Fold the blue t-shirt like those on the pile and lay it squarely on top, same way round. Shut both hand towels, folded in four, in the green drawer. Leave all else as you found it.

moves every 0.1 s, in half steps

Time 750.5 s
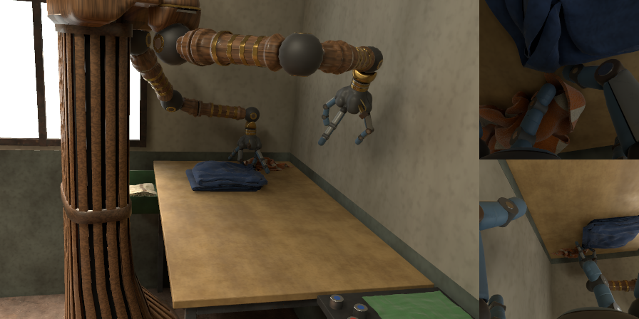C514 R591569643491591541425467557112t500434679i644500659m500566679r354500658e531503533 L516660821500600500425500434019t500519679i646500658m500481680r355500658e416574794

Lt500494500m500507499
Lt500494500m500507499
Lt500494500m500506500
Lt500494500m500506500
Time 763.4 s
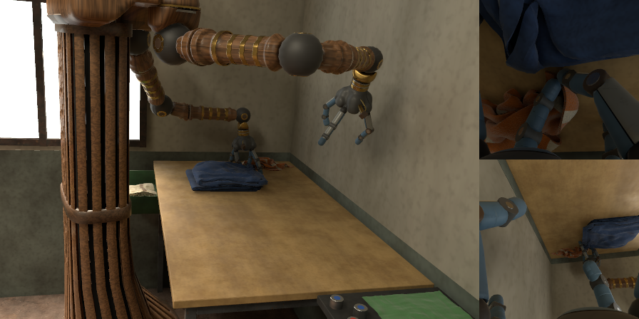C514 R591569643491591541425467557112t500434679i644500659m500566679r354500658e531503533 L512661822511599501427509432000t500510680i616500677m500490680r383500676e404581791

Lr503500501
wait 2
L498492503
L498486506
L500478510
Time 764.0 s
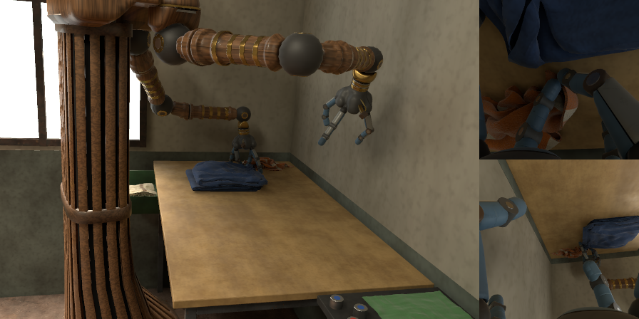C514 R591569643491591541425467557112t500434679i644500659m500566679r354500658e531503533 L512660822511599501427508432000t500510680i616500677m500491680r384500677e405580791

L502472511
L504468512
L504468512
L504468512
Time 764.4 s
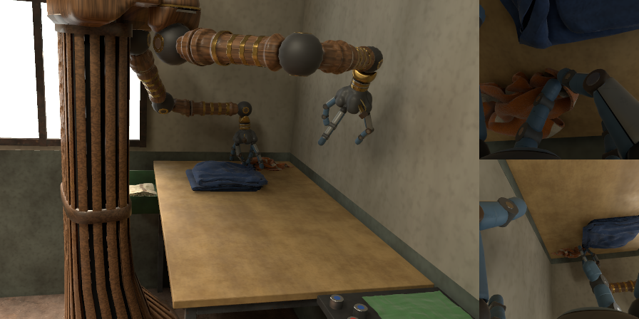C514 R591569643491591541425467557112t500434679i644500659m500566679r354500658e531503533 L513653825511599501427508432000t500510680i616500677m500491680r384500677e406578794

L506466512
L507466515
L509466516e517474517
L510468514
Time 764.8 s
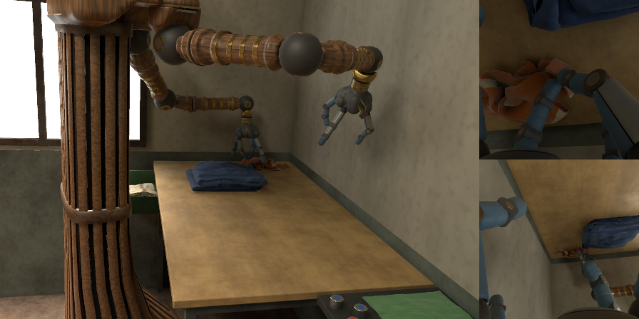C514 R591569643491591541425467557112t500434679i644500659m500566679r354500658e531503533 L515646828511599501427508432000t500510680i616500677m500491680r384500677e407574796

L510470514
L508472513
L507472515
L508474513
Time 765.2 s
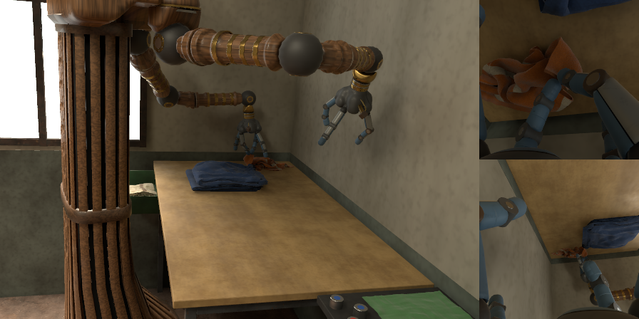C514 R591569643491591541425467557112t500434679i644500659m500566679r354500658e531503533 L518640832511599501427508432000t500510680i616500677m500491680r384500677e410570799

L508480510
L504488505
hold
hold
hold
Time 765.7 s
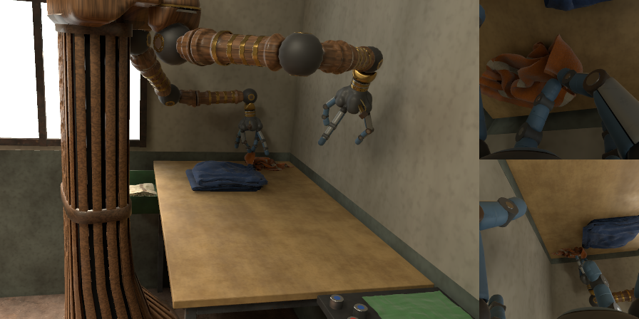C514 R591569643491591541425467557112t500434679i644500659m500566679r354500658e531503533 L519638833511599500427508432000t500510680i616500677m500491680r384500677e412568800

R493500500503498500500t500504500i502500498m500496500 L509484504501502498500
R490502500506496499500t500509500m500490500 L521468508503506500500
R490504500506496499500t500512500m500488500 L527460507503508500500
R490504500506496499500t500512500m500488500 L528460505503508500500
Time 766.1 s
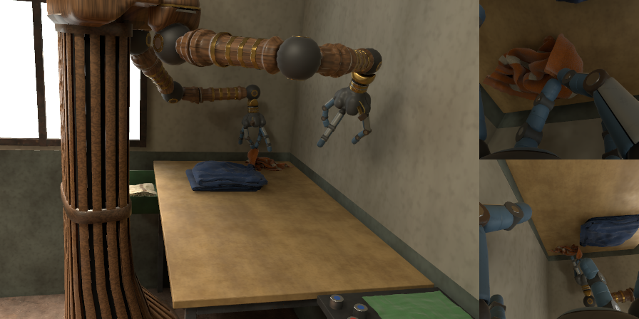C514 R589570644490589544423465553093t500444679i643500660m500557679r354500658e530505531 L524632834511599502424509436000t500510680i616500677m500491680r384500677e415565801

R487504501506496499500t500512500m500488500 L527460507503508500500e532466513
R487504501507496500500t500512500m500488500 L525458506503508500500
R487504501507494500500t500512500m500488500 L523458509503508500500
R487504501507494500500t500512500m500487500 L525458506503508500500
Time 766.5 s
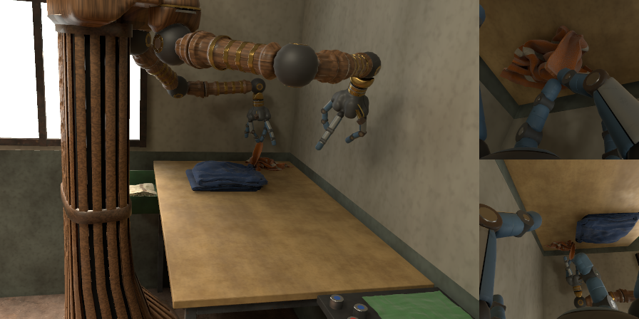C514 R587571644488587548421463549065t500459679i643500660m500543679r354500658e528509530 L530623836511599503420511441000t500510680i616500677m500491680r384500677e421558804

R486506502506496499500t500512500m500487500 L525456506504508498500
R488506504506496499500t500502500m500498499 L522456503504508498500
R486504502508494499500t500505498i501500499m500493497r502500502 L520456502503510500500
R487504501508494499500t500502500i503500497m500497500r499500500 L520456502503510500500
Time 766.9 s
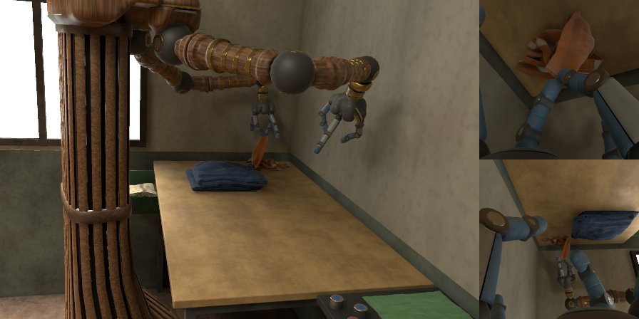C514 R585573645487584552419461544048t500467678i643500661m500534678r355500658e526514528 L536614837512599504416513447000t500510680i616500677m500491680r384500677e426553805

R487506501507494500500t500504501i503500497 L519454501504510498500e524466507
R486506502507494500500t500503501m500498501 L518452498504510498500
R486506502508494499500t500502499i503500497m500497499r501500500 L516452499506512499500
R486504502508494499500t500507497i501500499m500489496r504500504 L514450498506516499500
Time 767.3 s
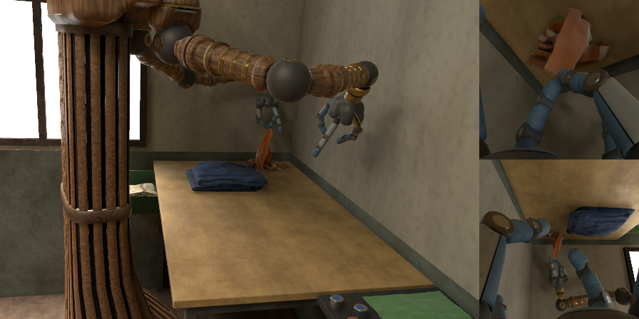C514 R583574645485582556417459538042t500470679i642500661m500531679r354500658e524519526 L540605837513599507413515454000t500510680i616500677m500491680r384500677e429546807

R486506502508494499500t500502499i503500497m500498499r501500500 L515448496507518497500
R486506502507494500500t500505498i502500498m500494497r503500503e497516500 L515448496507518497500
R486506502507494500500t500497502i505500496m500504502r499500499 L515448496506518499500
R486506502508494499500r495500496 L515446496506520499500
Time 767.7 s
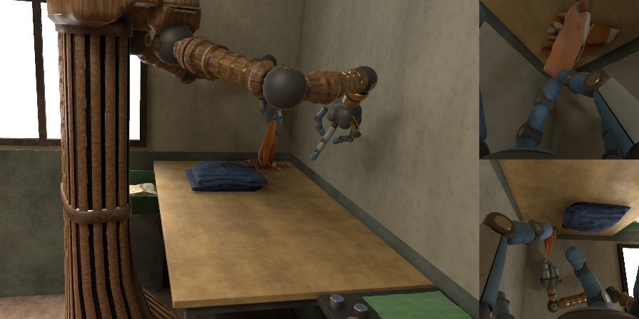C514 R580576646483578560415457531034t500473678i642500662m500527677r358500661e522523525 L544592836516598510407518469000t500510680i616500677m500491680r384500677e431541808

R483506503508494499500t500496502r495500496 L515446493507520497500e515466506
R484506501508494499500i504500496 L512446494508520499500e513464506
R485506504508494499500 L509446494508520499500
R485508504508494499500r499500499 L511448491507520497500
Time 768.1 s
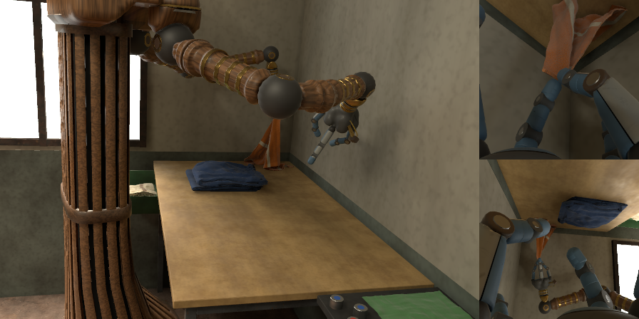C514 R577577647481575564414456525040t500470679i643500660m500529678r355500659e519528524 L547582835518597513404520483000t500510680i616500677m500491680r384500677e432534810

R485508504509494501500i504500496 L511450491507520497500
R486506502509494501500i503500497 L510450490507520497500
R486506502508492499500 L508452489508520499500
R483508503508492499500 L506456487508520499500
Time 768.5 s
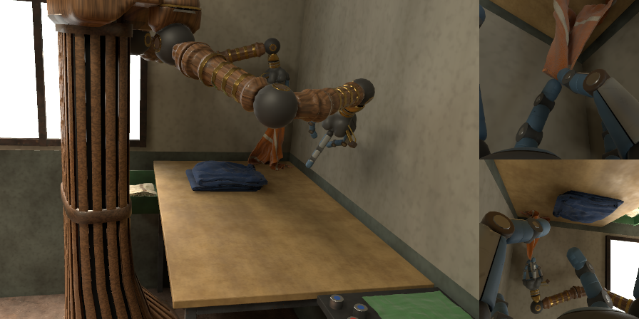C514 R574579648477570568412455516040t500470679i642500661m500529678r356500659e517534524 L550570832522596515403522501000t500510680i616500677m500491680r384500677e433529811

R485508504508494499500i503500497 L505456486507520500500e509474501
R485508504508494499500 L503458485507520500500e508470503
R484506506510492500500 L504458483507522500500
R484508506510492500500i503500497 L505460486507522500500
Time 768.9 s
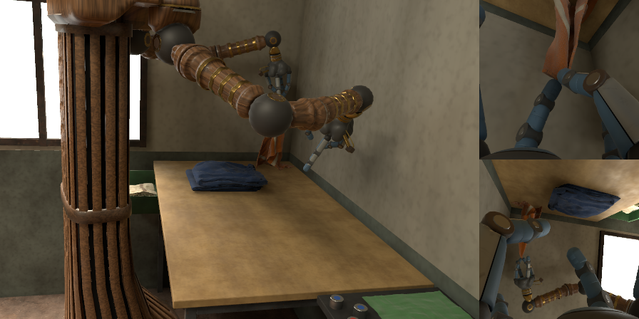C514 R571581649474565571411455508040t500470679i641500662m500529678r356500659e515540525 L552561829525595517404522519000t500510680i616500677m499491680r384500677e434523812

R485508504508494499500 L504462483504522501500
R485508504508494499500i503500497 L504462483506522502500
R485506504510494500500i503500497e497518508 L503462482507522500500
R485508504510492500500i503500497e499518509 L504462481507522500500
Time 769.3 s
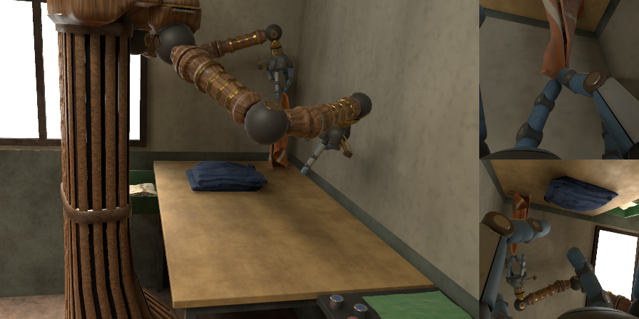C514 R568583650471560575411455501040t500470679i639500664m500529678r356500659e513545525 L554553825527595518409519536000t500510680i616500677m499491680r384500677e434519812

R485508504508492499500i503500497e498524510 L504464481507522500500
R485508504508494499500e496524509 L504464481507522500500
R485508504510496500500i505500496 L505466479507522500500
R484508506511496498500 L505466479507522500500
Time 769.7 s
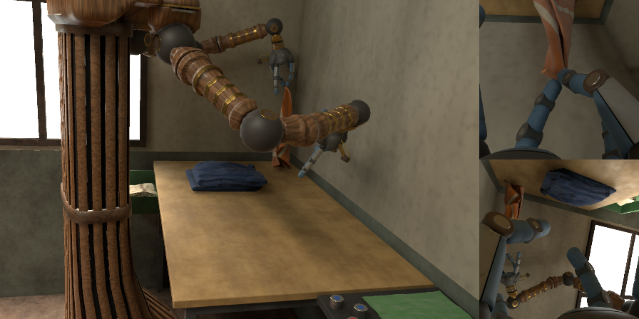C514 R565585651468555577410456494040t500470679i638500664m500529678r356500659e510551526 L555546821530594518416516552000t500510680i616500677m499490680r384500677e435515813

R484508506511496498500 L504466476507524500500
R484508506511496498500i505500496 L506468475507524500500
R485508504510496497500i504500496 L507470473507522500500e510476497
R485508504508496499500 L507468473507522500500
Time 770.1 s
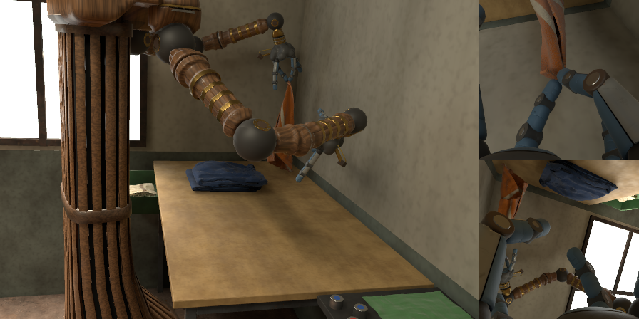C514 R563587652466549580410458488040t500470679i643500661m500529678r356500659e506557527 L557539815532593518426513566000t500510680i616500677m499490680r384500677e436510812

R484508506510496500500i504500496 L506468470509522501500
R485508507510496500500i503500497 L506472467508522503500
R490504503506498499500i503500497 L502482480
L499494494500504500500
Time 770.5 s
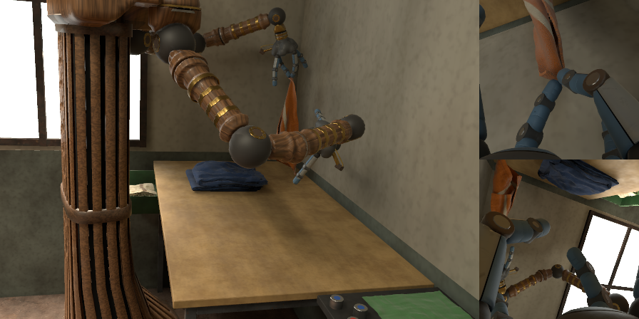C514 R561588653465544582410459483040t500470679i641500662m500529678r356500659e504562529 L559534810533593518435508575000t500510680i616500677m499490680r384500677e438506812

Ri503500497 L497498500
Ri503500497
Ri503500497
Ri503500497
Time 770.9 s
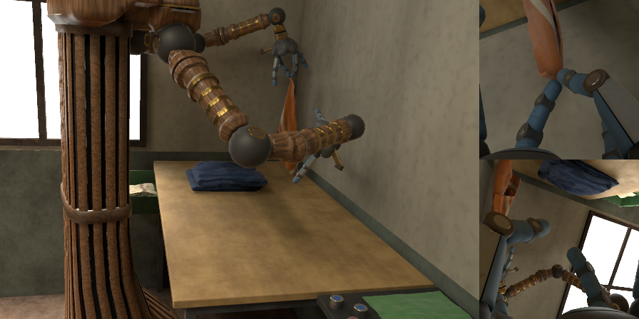C514 R561588653465545582410459483040t500470679i639500664m500529678r356500659e504562529 L559534810533593518435509576000t500510680i616500677m499490680r384500677e438506812

R497498500501500498500i503500497 L498496496503502500500
R492502501506498499500 L502486480504510501500
R488506504508496499500i505500496 L505476462506518502500
R485508504511496498500 L508470454509522501500
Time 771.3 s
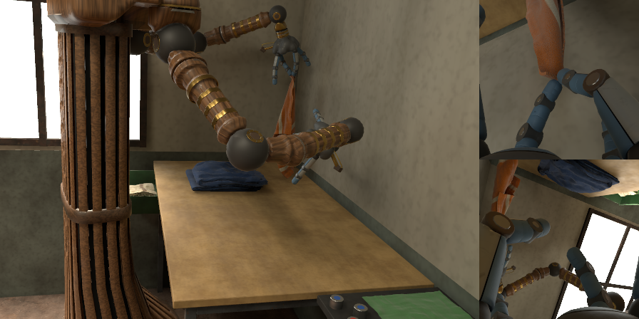C514 R559589654464542583410461481040t500470679i637500665m500529678r356500659e502564530 L560532806534592518441506580000t500510680i616500677m498490680r384500677e440505811

R485508504511496498500 L507470451509524501500
R487508505508496499500i505500496e496516512 L506472450508524503500
R485508507508496499500i504500496e499514512 L506474450508522503500
R485508507511496498500 L506476450509522501500
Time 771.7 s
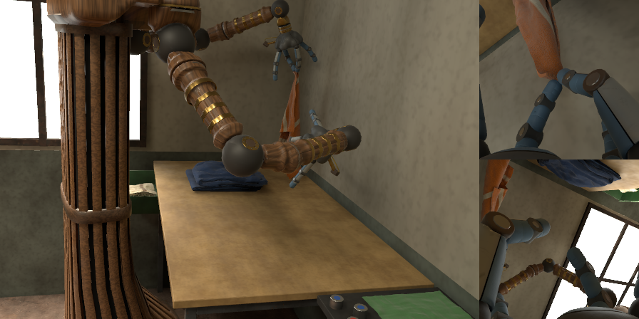C514 R556591655462535585410464474040t500470679i643500661m500529678r356500659e500569531 L563526794536592518458498591000t500510680i616500677m498490680r384500677e444501809

R485508507511496498500i504500496 L504476452509522501500e518476488
R485506507508496499500i503500497 L503476451508522503500
R487506505508496499500 L502478452508522503500
R487508505508496499500 L500480454506522502500
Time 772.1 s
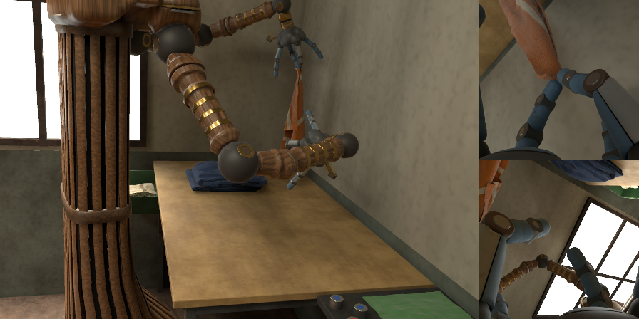C514 R554593656460530586411467470040t500470679i641500662m500529678r356500659e497574534 L564521784537591518472492596000t500510680i616500677m498490680r384500677e447496807

R487508505508498499500i503500497 L498482457506522502500
R487506505508498499500 L497482459509522501500
R487506505508496499500i503500497 L497482459510522502500
R488506506508496499500i503500497 L495482458510520502500
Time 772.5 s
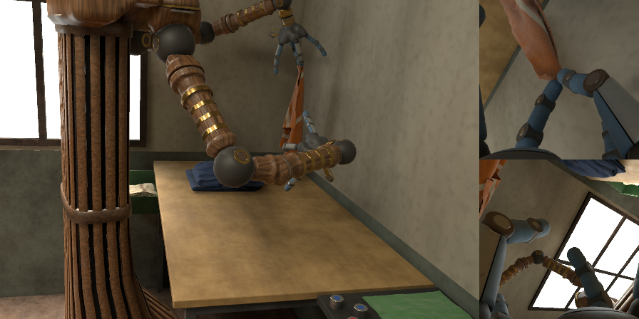C514 R552595657458524587411470465040t500470679i640500663m500529678r356500659e495578536 L564517773539590518490484598000t500510680i616500677m498490680r384500677e450493804

R487508508508496499500i503500497 L497484456508520503500
R488508506508496499500i503500497e501508513 L495486455508520503500e515482489
R488506506508498499500i503500497 L491486457510520502500
R487504505508498499500i504500496 L490486459510520502500
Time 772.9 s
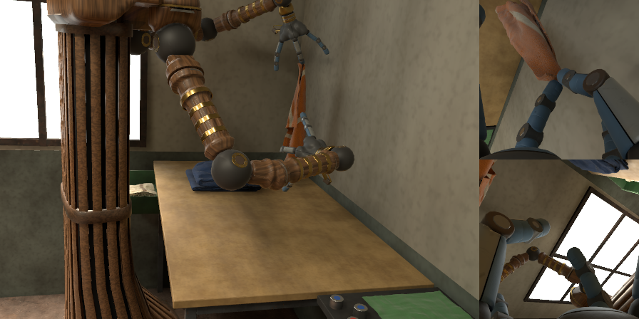C514 R550596658456518588412473461040t500470679i637500665m500529678r356500659e493581539 L564515764540590519506477597000t500510680i616500677m498490680r384500677e453489802

R487506505507496497500 L490488459508520503500
R488506506506496499500i506500495 L490488459508520503500
R490506508506498499500 L489488460509520501500
R489506505507498497500 L488488462509520501500
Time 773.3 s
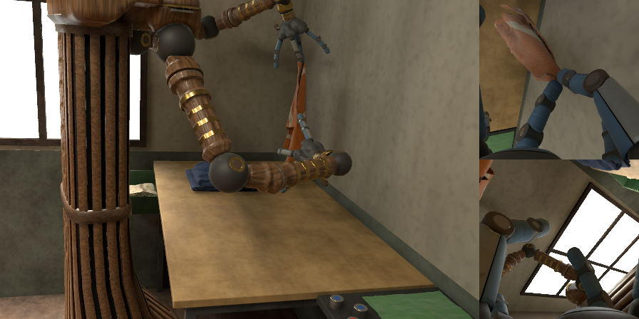C514 R548598660454514588412477458040t500470679i639500664m500529678r356500659e491584541 L562512754541589519521470593000t500510680i616500677m497490680r384500677e455486800

R489504505508496499500i505500495 L485488465509520504500
R488504506507496500500i505500496 L484490467509518504500
R489504505506498499500e495518521 L484490467509518501500
R493502503i503500497e496514517 L485490470509518501500
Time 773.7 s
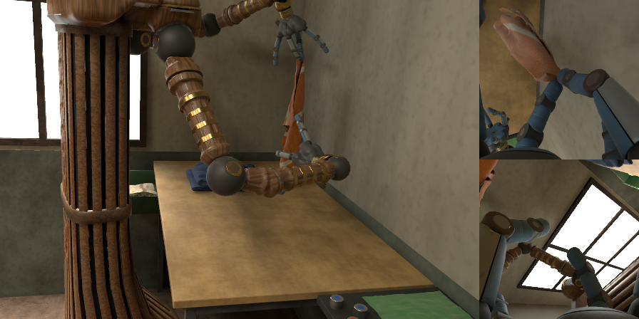C514 R546599660453510587413479455040t500470679i642500661m500529678r356500659e490587545 L560510747542589520534464587000t500510680i616500677m497490680r384500677e457484798

Ri505500496 L482490473508518503500
Ri504500496 L480490476508518503500e501486496
Ri505500496 L480490479508518503500
Ri505500496 L480492479509516504500
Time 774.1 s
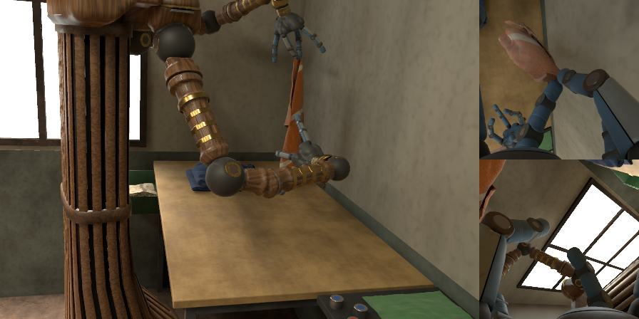C514 R546599660453510587413479455040t500470679i642500661m500529678r356500659e489588545 L557509742542588520545460580000t500510680i616500677m497490680r384500677e457480797

L480492479509516504500
Ri502500498 L480492479508516503500
L479492481508516503500
Ri502500498 L479492481508516503500
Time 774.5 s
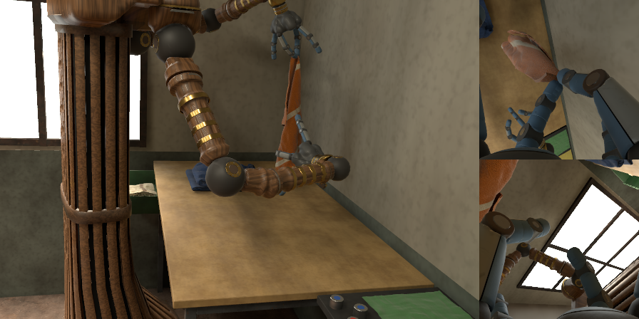C514 R546599660453510587413479455040t500470679i644500660m500529678r356500659e489588545 L553507737543588521557456570000t500510680i616500677m497490680r384500677e457478796

L479492481508516503500
Ri503500497 L479492481508516503500
L480492483509516501500e502486494
L480492483509514501500e495476497
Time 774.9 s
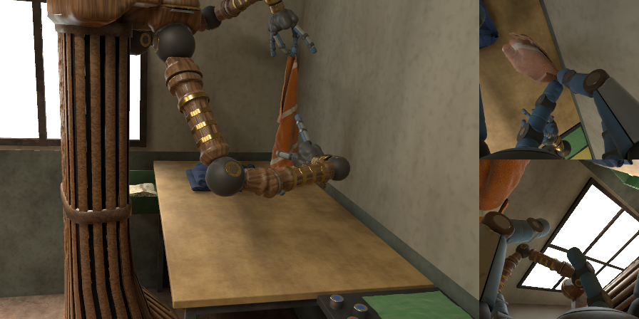C514 R546599660453510587413479455040t500470679i644500660m500529678r356500659e489588545 L550506732544587522566453559000t500510680i616500677m497490680r384500677e457476796

L479494485508514503500e492466494
L479494485508514503500e491468496
L478494487508514503500e491472496
L478494487508514503500
